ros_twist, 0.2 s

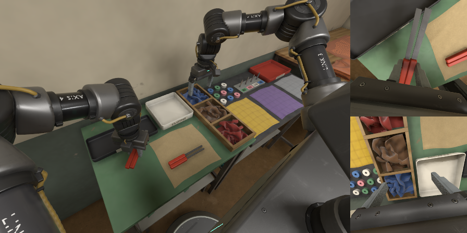R 553 -299 160, 0 0 -100, 0 100 0, 110. L 474 94 74, 0 0 -100, -75 -66 0, 31. Base. Camera 155 175 615, 52 -43 -74, -60 -80 5

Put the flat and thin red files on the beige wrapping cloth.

right_twist: {linear: {x: 0.000, y: 0.000, z: 0.000}, angular: {x: 0.00, y: 0.00, z: 0.00}}
right_gripper: {position: 0.110}
left_twist: {linear: {x: -0.026, y: -0.044, z: 0.008}, angular: {x: 0.00, y: 0.00, z: 0.72}}
left_gripper: {position: 0.018}
cmd_vel: {linear: {x: 0.000, y: 0.000}, angular: {z: 0.00}}
